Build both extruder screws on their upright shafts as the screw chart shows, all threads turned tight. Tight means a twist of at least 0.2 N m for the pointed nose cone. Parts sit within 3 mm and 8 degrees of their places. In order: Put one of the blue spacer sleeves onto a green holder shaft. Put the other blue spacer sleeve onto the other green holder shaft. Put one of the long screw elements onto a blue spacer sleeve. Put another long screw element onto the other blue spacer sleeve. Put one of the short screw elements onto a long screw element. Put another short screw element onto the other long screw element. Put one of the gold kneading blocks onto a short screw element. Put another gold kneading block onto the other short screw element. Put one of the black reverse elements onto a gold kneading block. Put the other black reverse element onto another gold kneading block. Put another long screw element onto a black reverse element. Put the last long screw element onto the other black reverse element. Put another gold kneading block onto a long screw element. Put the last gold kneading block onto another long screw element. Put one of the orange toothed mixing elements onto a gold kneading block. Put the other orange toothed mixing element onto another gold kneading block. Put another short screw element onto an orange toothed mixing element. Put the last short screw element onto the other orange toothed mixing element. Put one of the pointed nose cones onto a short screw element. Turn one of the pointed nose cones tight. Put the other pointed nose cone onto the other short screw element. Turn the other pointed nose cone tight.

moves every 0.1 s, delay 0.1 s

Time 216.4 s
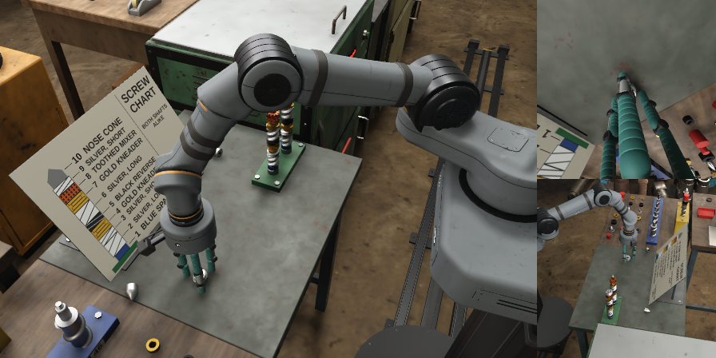C544 R463704390500600500596500470047e501586396

hold
R500500500
hold
hold
hold
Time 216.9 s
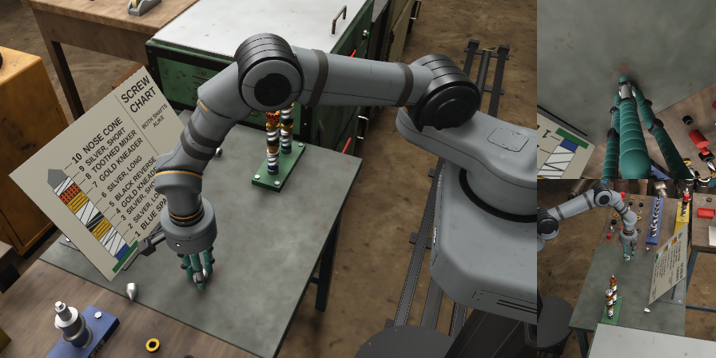C544 R463704390500600500596500470031e501586396

hold
hold
R500489500
R500477501
R504464507501501500500
R508458516
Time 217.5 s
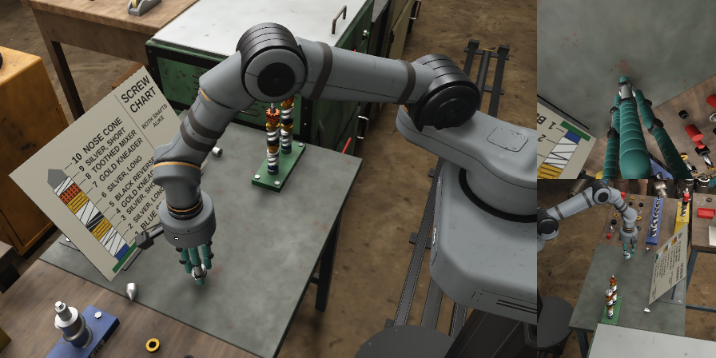C544 R464697390500600500596500470031e503582396

R514460528500503500500
R519466538499504499500
R522470543499504499500
R522471544500504499500
R522471543501505499500
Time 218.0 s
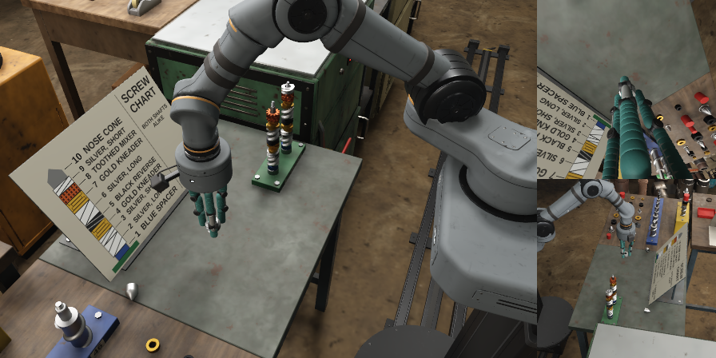C544 R473678408499600499594501465031e514565408

R522471543501505499500
R522471543500504499500
R522471544500504499500
R522472544500505499500
R522472543500505499500
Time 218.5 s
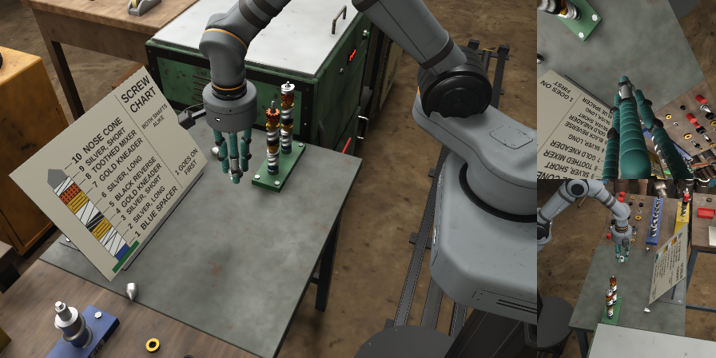C544 R486660433499600500590501456031e532551424

R522471542500504499500
R521471543500504499500
R521471543501504499500
R521472543501504499500e524495518
R521473542500504500500
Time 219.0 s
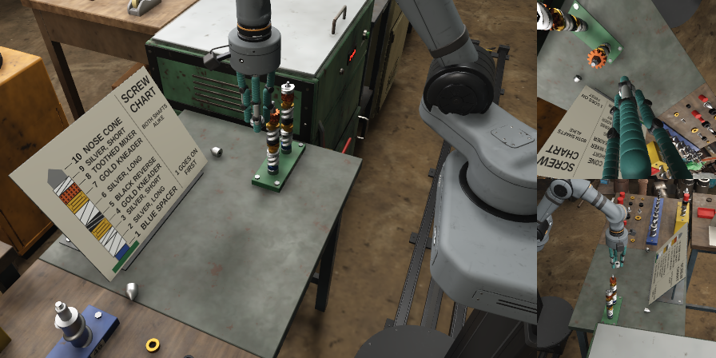C544 R497645456500600500586500449031e546545435

R520478539500504500500
R514493527500503500500
R506508514
R501510505
hold
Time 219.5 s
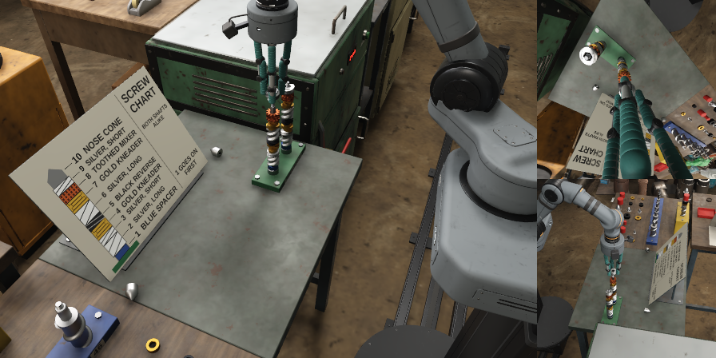C544 R504641469500600500584500446031e551545440

R501500500
hold
R500501500
R500504500500501500500
R500508500
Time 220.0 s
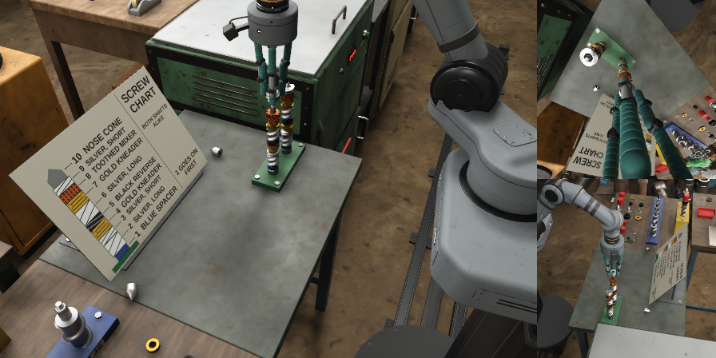C544 R504642469500600500584500446031e550545441

R500510500
R500510500
R500510500
R500510500
R500510500
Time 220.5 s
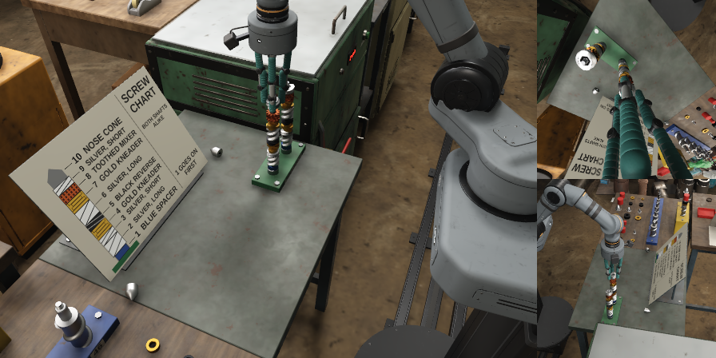C544 R504648469500600500584500445031e549547442

R500509500
R500505500
hold
R500500500
hold
R500500500500500499517
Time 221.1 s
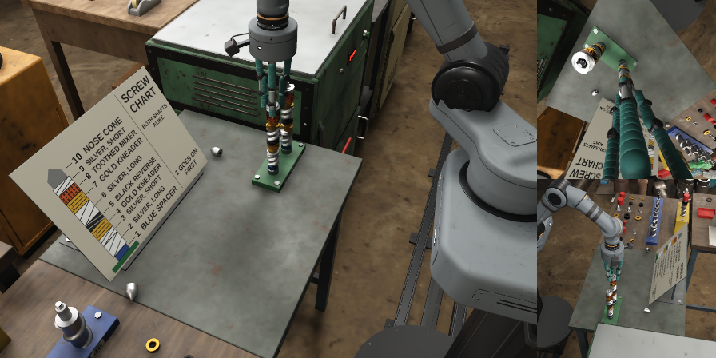C544 R504651469500600500584500445031e548548442

hold
hold
hold
hold
hold
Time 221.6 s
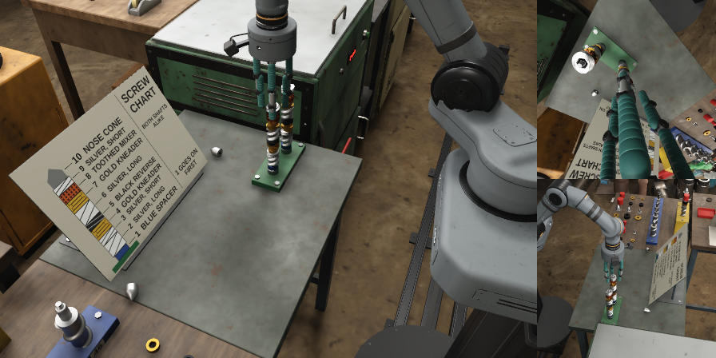C544 R504651469500600500584500445048e548548442

R500499500
R500490500
R499479501
R496472502501495500500
R494472503501488500500
R491480504502484500500
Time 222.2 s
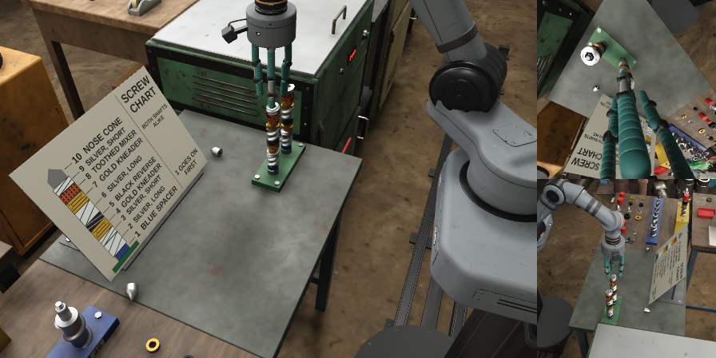C544 R503641470500600501587501450048e549546441

R489489505502482499500
R489496506502481499500
R489500506502481500500
R490502506502481500500
R490503505502481500500
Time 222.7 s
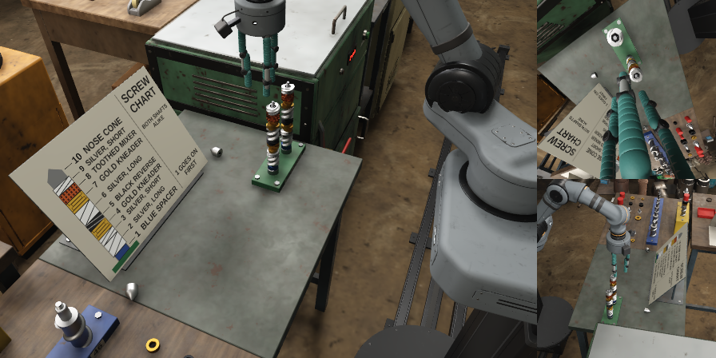C544 R497637473500600505599501486048e546547440

R489506505502481500500
R489509506502481500500
R489510506502481500500
R489511505502481500500
R489512505502481501500
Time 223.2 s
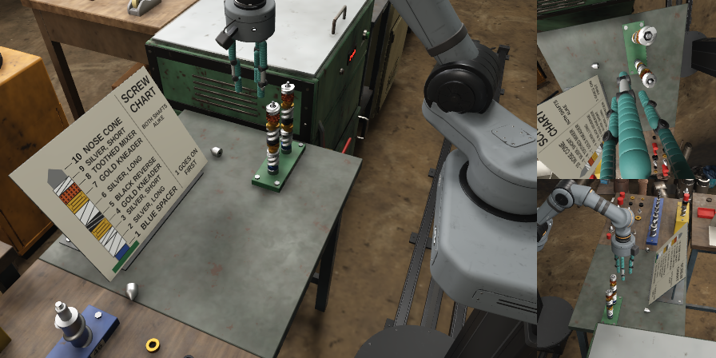C544 R491642476498600508598500522048e541551442

R489513505502482501500
R490514506503482500500
R489515506503481500500
R489516505502481500500
R489516505502481501500
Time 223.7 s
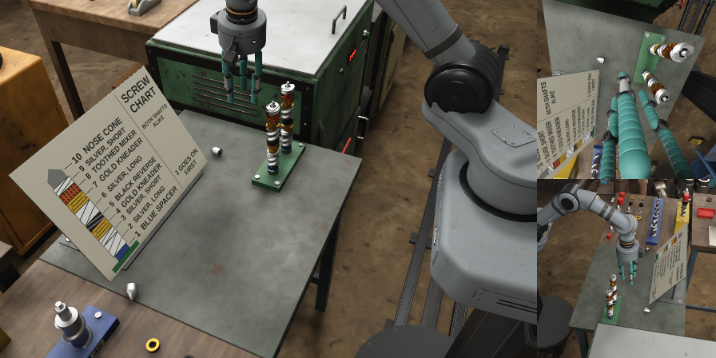C544 R486649478495599511586498551048e538554443

R489516506502481501500
R490516505502481500500e495515506
R489517505502481500500e495514505
R490518505502482500500e495512504
R489518506502482501500
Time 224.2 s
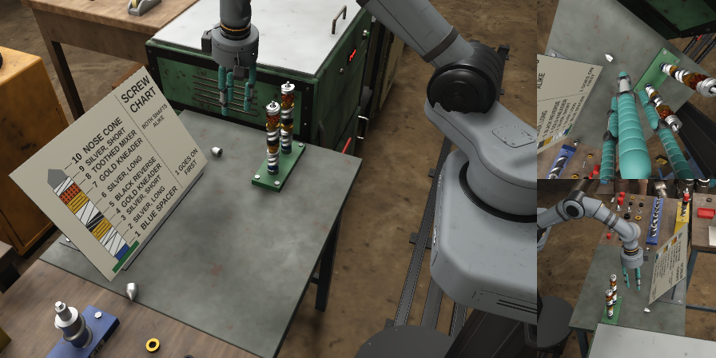C544 R480658481491599512562496578048e534561446

R489518506502481501500
R490518505502481500500
R489518505502481500500
R489518505502481501500
R489518505502481501500
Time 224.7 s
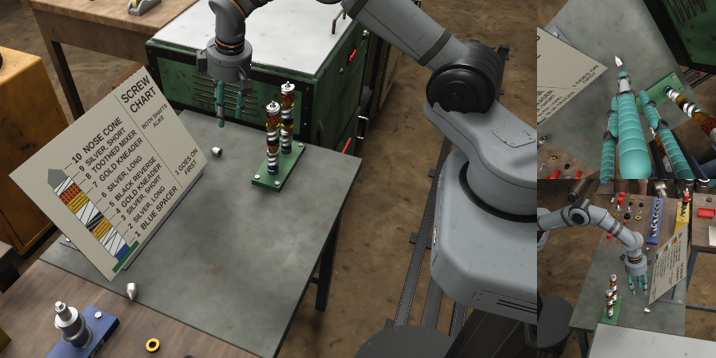C544 R474668484487598512531493595048e530569449

R490518506502482500500
R489518505502482500500
R489520505503481501500
R488522505503481501500
R488526506502482500500
